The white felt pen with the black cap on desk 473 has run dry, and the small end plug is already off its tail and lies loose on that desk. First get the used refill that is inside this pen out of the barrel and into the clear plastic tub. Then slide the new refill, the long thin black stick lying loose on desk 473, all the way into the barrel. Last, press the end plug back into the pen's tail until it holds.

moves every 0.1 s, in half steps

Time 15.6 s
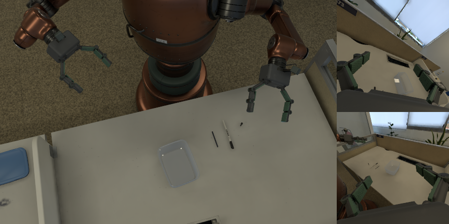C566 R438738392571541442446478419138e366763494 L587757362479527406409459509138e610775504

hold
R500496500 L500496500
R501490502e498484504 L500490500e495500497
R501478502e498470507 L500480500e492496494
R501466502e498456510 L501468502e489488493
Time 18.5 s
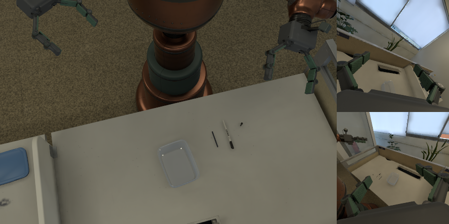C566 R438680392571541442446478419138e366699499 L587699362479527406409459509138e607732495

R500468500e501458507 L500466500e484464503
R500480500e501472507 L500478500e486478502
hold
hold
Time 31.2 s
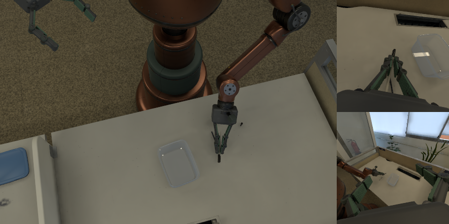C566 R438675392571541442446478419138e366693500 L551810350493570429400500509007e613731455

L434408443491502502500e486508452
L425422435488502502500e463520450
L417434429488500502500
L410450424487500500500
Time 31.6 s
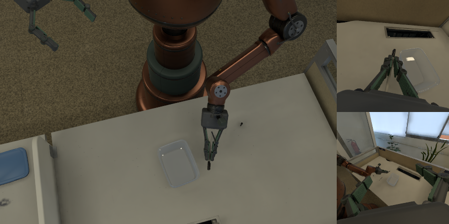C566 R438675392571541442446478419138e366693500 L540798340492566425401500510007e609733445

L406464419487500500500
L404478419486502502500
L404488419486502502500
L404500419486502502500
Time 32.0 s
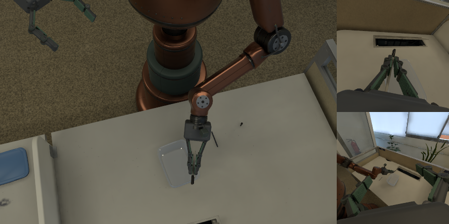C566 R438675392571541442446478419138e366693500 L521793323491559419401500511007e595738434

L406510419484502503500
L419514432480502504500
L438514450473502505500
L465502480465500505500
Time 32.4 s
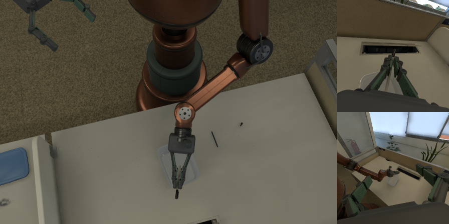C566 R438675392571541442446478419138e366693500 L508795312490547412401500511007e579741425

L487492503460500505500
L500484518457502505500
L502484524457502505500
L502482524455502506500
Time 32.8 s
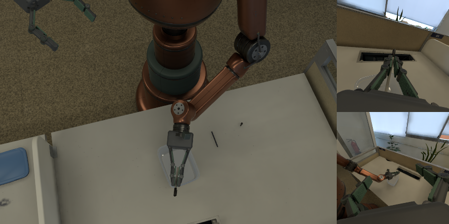C566 R438675392571541442446478419138e366693500 L507793314490523403401501511007e577742427

L501482523455502506500
L501482523460502505500
L501486520467502504500
L502492514480502504500
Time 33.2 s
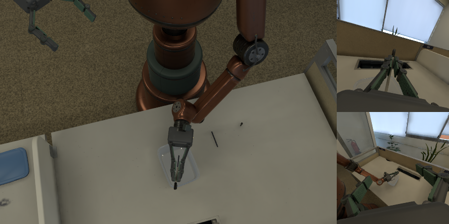C566 R438675392571541442446478419138e366693500 L507790318489500401401501511007e575742425

hold
hold
hold
hold
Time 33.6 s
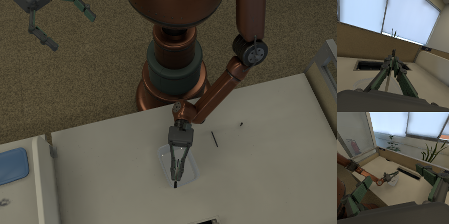C566 R438675392571541442446478419138e366693500 L507790319488498401401500512007e575742424

hold
L492494509508498504500
L485486520516496507500
L478486526527494514500
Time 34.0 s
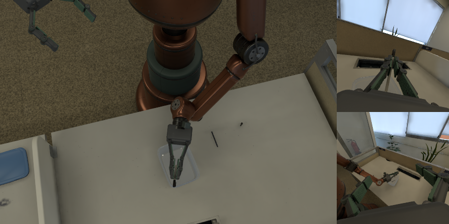C566 R438675392571541442446478419138e366693500 L506789320489503401401497510007e576742426

L479488528534490516500
L479492528539490519500
L479494528541490521500
L478494529541490521500
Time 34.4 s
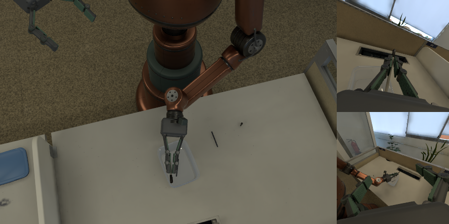C566 R438675392571541442446478419138e366693500 L502787325493526404401484502007e575745436

L476496531542490519500
L474496532542488519500
L473498533542488519500
L473500536542490519500
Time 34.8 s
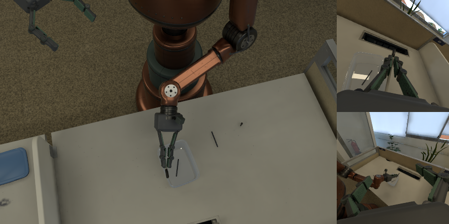C566 R438675392571541442446478419138e366693500 L498787331495549413404473490007e568748444

R500504500500502500460 L471502537542490519500
R500524503504506499460 L470504538542490519500
R501550507509512498460 L468504540542490519500e448504507
R501584510512516498460 L468504540544490518500
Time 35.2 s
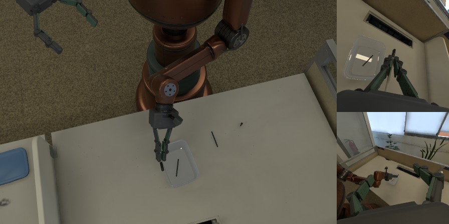C566 R438679392569542441444480420127e366694502 L493787336493567426408466479007e561748446

R502606512512516498460 L467504541545490520500
R503624513510514499460 L467506541545490520500
R505628512509512498460 L467508541545490520500
R505628512507512499460 L467510541544490518500
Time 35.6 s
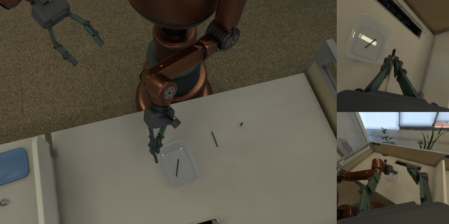C566 R439702394564545437436486425087e369702511 L486789344486584448415463462007e552748445

R506628510507512499460 L468512543542490519500
R506628510507510499460 L468512543542490519500
R506628508507510499460 L469514541544490518500
R506630508507508499466 L468516540545490520500
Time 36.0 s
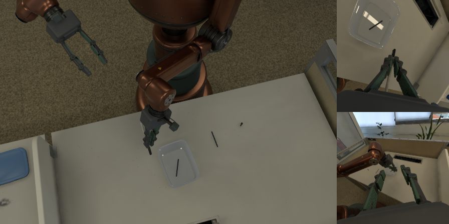C566 R440724396560547435431490428050e375711519 L481791352478593470423465447007e545747443

R507628505506510500500 L468518540545490520500e454490489
R509630505506510500500 L470518538544490521500
R509628505506510500500 L470520538542490519500
R511628504507508499500 L471522537542490519500
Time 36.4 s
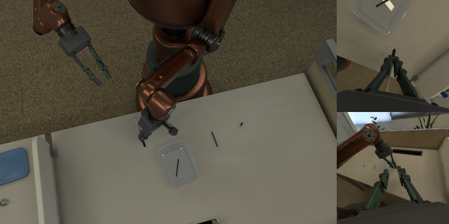C566 R441747397556549434427492432030e382719524 L475795358467594493430471434007e538746441

R512628498507508499500 L471524537544490518500
R512628495507510499500 L471526534544490518500
R516628494507510499500 L474528535544490518500
R516626492507512499500 L474530532542490519500
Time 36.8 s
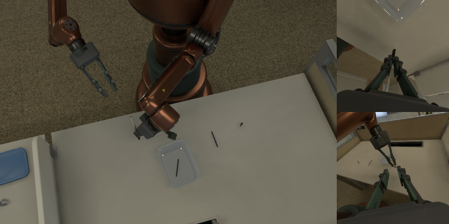C566 R443770396554551433424496436030e391727525 L470800365457589515437483424007e533744437

R521626488508512501500e562546487 L477532532542490519500
R523624481508512501500 L476534528542490519500
R526622475508512501500 L479538528542490519500
R530610467507510499500 L478546526534492516500
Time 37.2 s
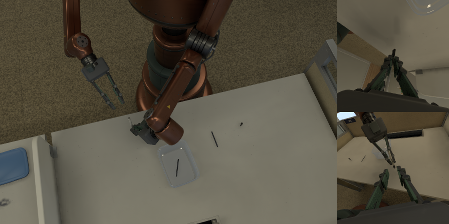C566 R448792392549554432420499441030e402735522 L466806370445576534443496418007e531742431

R532592460506510500500 L481552527523494512500
R529564463 L484546521511496507500
R522540471 L490536513
R513520484 L495520507
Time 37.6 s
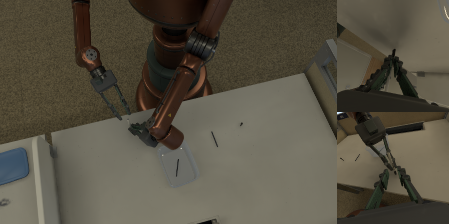C566 R452803386547556432418500443030e411740514 L463814373441571538445500416007e530741428

hold
hold
hold
hold
R507500489
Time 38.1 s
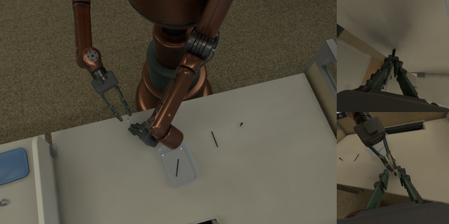C566 R453803386547556431417500444030e412740513 L463814373441571538445500416007e530741429

R513500478
R520500468
R522500464
R523502465
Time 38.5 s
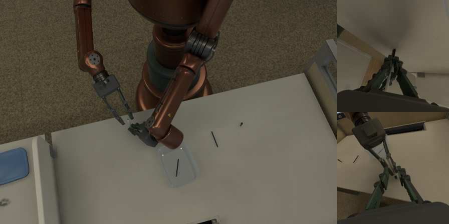C566 R456803381547556431417500444030e413740508 L463814373441571538445500416007e530741429

R520502471
R513500481
hold
hold
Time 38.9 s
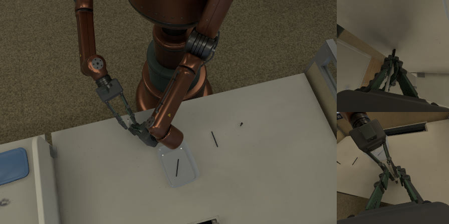C566 R458804377547556431417500444030e415741504 L463814373441571538445500416007e530741429

hold
R500500500500500500470
hold
hold
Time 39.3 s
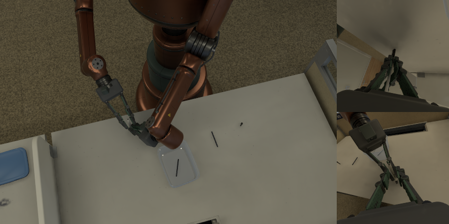C566 R458804377547556432417500444021e415741504 L463814373441571538445500416007e530741429

hold
hold
hold
hold
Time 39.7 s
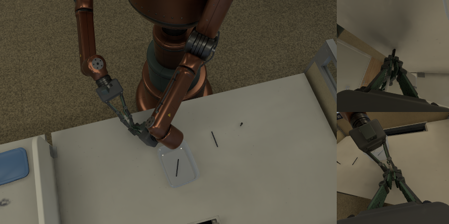C566 R458804377547556432417500443007e415741504 L463814373441571538445500416007e530741429

hold
hold
hold
hold
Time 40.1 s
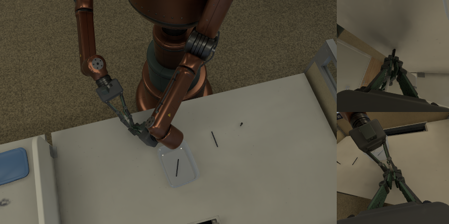C566 R458804377547556432417500443007e415741504 L463814373441571538445500416007e530741429

hold
L500500500500500500514
hold
hold
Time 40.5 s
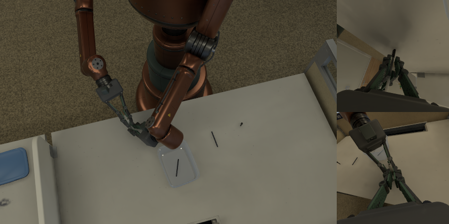C566 R458804377547556431417500444007e415741504 L463814373441571538445500416019e530741429

hold
hold
hold
L507494496
L518488487e502500496
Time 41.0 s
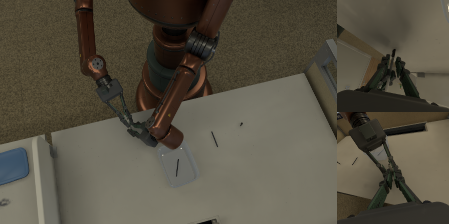C566 R458804377547556431417500444007e415741504 L463814373441571538445500416022e530741429

L540476482497502497500e510504502
L563462481491504492500
L576458488481508487500
L579462494473512481500
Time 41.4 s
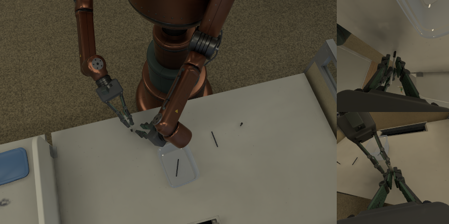C566 R458804377547556432417500443007e415741504 L474808370446577534443496418022e533743431

L574472498468514477500
L574478501465516474500
L575484502465516474500
L579486504465516474500e543514548
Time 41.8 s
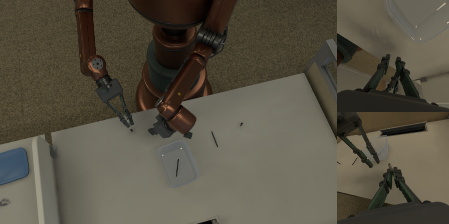C566 R458804377547556432417500444007e415741504 L487804370462590520435489425022e540746440

L579490507465516474500e547514550
L580494509465516474500e551512551
L580496511467516473500e558510553
L581498510467516476500e562508555
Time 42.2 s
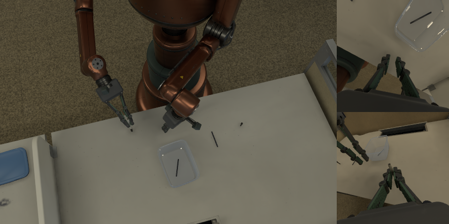C566 R458804377547556432417500444007e415741504 L500803371476597506427486433022e549748449

L581502513465516474500
L581506513465516474500
L580508514465514474500
L577508514465514474500
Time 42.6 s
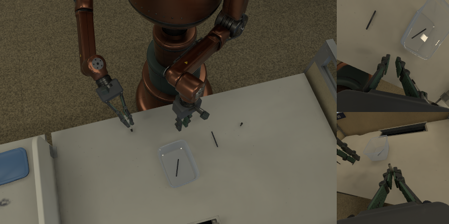C566 R458804377547556432417500444007e415741504 L516804374493598484418485445022e562749460

L577510514465516474500
L574512514465516474500
L571514513465516474500e567480564
L568514513465516474500
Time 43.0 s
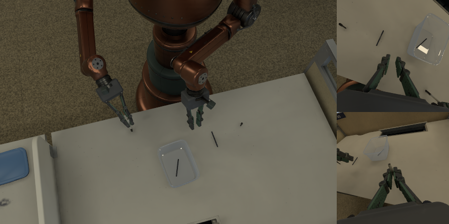C566 R458804377547556432417500444007e415741504 L527806376505594466412488454022e574746471

L564516514464516476500
L563516513464516476500
L557518512464514476500
L552516509465514474500
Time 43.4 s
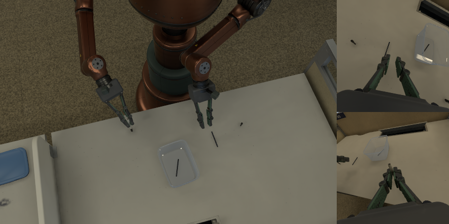C566 R458804377547556432417500444007e415741504 L540809378516581444406494466022e585742480

L543518508469514479500
L538516508476512484500
L529514507484508490500
hold
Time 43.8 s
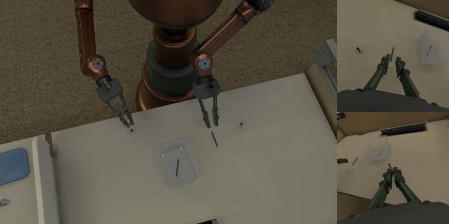C566 R458804377547556432417500444007e415741504 L546811380519571432404500472022e590739485

L508504501
hold
hold
L500500500
L501512492
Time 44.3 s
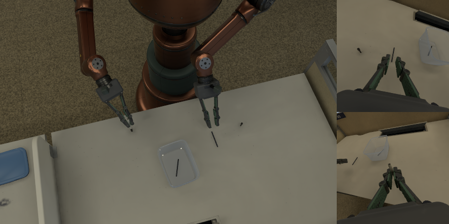C566 R458804377547556432417500444007e415741504 L546812380519570432404500473022e591738485

L502532477500496500500
L504550468
L504554471500496500500
L503546482
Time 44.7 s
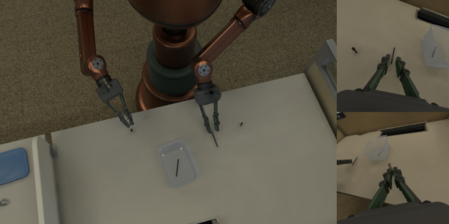C566 R458804377547556431417500444007e415741504 L547818376520570432404500471022e589741480

L501532492500498500500
L500520500
hold
L500504500
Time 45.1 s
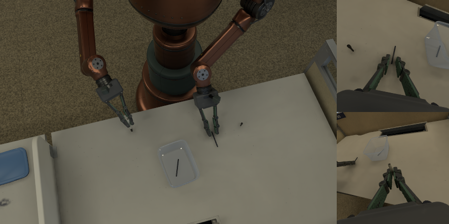C566 R458804377547556431417500444007e415741504 L547823374521570432405500470022e587742478

hold
L500504500503500500490
L500504500500500500490
L500504500500500500490
L501504502500500500491
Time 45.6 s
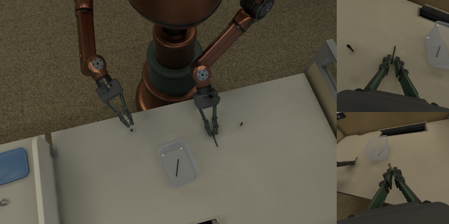C566 R458804377547556431417500444007e415741504 L547823374522570432405500470012e587742478

L501504502503500500488
hold
hold
L501502502500500500500
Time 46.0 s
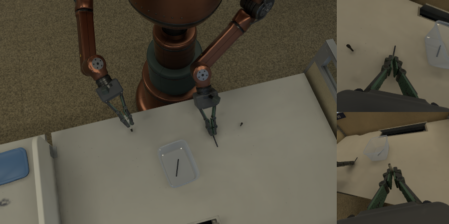C566 R458804377547556431417500444007e415741504 L547823374521570432405500470004e587742478

hold
hold
hold
hold
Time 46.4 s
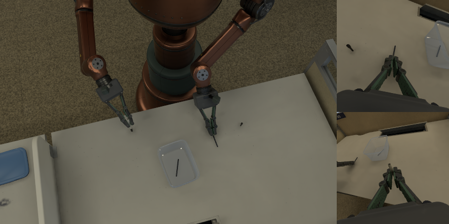C566 R458804377547556431417500444007e415741504 L547823374521570432405500470004e587742478

L487480490
L468456477
L444426461503500503500
L432412456507496505500
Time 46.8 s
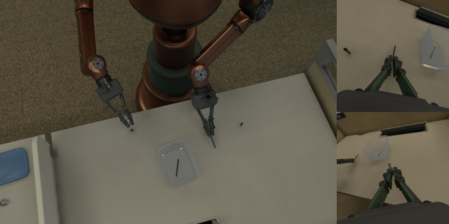C566 R458804377547556431417500444007e415741504 L542817371521571432405500470004e585743476

L420408455517492511500
L414410457527488519500
L410414461533486524500e402526439
L406418466537486526500
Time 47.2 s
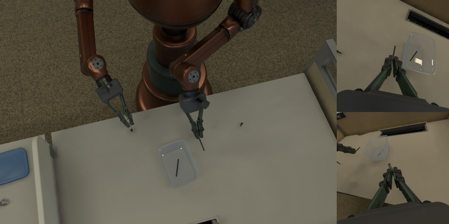C566 R458804377547556431417500444007e415741504 L530803364518579441406495465004e573747468

L404424473537486526500
L403428477537484526500
L402434480536484527500
L402438483536484527500
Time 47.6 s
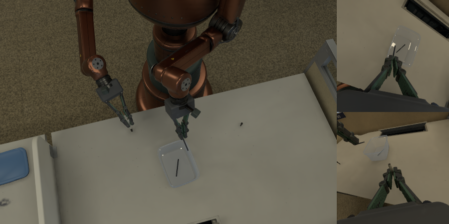C566 R458804377547556431417500444007e415741504 L514790359508592462411489455004e553749454

L404442489536484527500
L405446493537486526500
L408452499537486526500
L410456502536486527500e429472434
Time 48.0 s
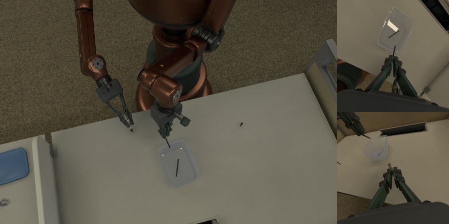C566 R458804377547556431417500444007e415741504 L495779357493599486419486443004e535745440

L414462507536484527500e440472444
L420466510536484527500e440470454
L422470513536484527500e464476454
L428474516536484527500e500486450
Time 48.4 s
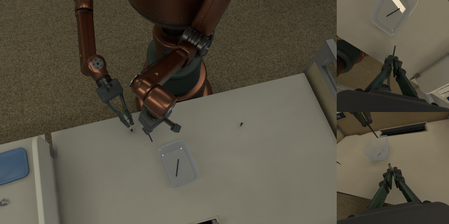C566 R458804377547556431417500444007e415741504 L480773358477597506427487432004e525740431

L436480523536484527500e520494455
L444484526536486527500e512496471
L450490531537484529500e498496491
L454494536537484529500e501500502
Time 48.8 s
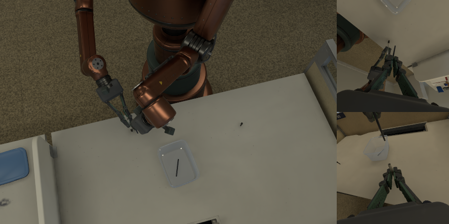C566 R458804377547556432417500444007e415741504 L469770362460589524436492424004e527739425

L464498541536484527500e516508507
L473502543533486527500e535516510
L486510546526488522500e544520518
L493514542518492516500e546520521
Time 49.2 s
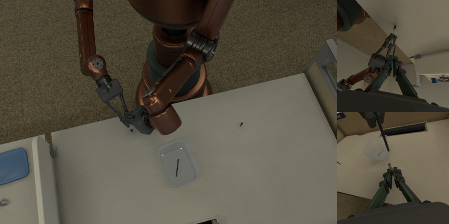C566 R458804377547556432417500444007e415741504 L463770369445575536444498417004e531741427

L497520531e540514513
L500522516505498503500e532510504
L501518504e520504499
hold
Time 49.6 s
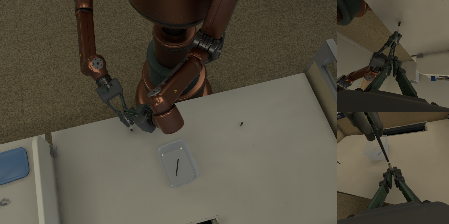C566 R458804377547556431417500444007e415741504 L463774373441571538445500416004e537743428

hold
hold
hold
hold
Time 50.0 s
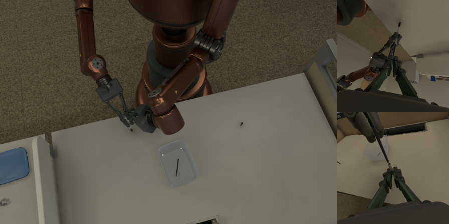C566 R458804377547556431417500444007e415741504 L463774373441571538445500416004e537743428

hold
L500502500500500503500e509502498
L500504500502500506500e517502496
L503506500e525502492
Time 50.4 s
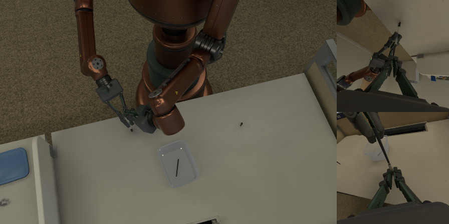C566 R458804377547556432417500444007e415741504 L463774373440570539445500416004e538743428

L504508499502500506500e526502491
L502508499e524502491
L500510500e524502491
L500508500e522500489
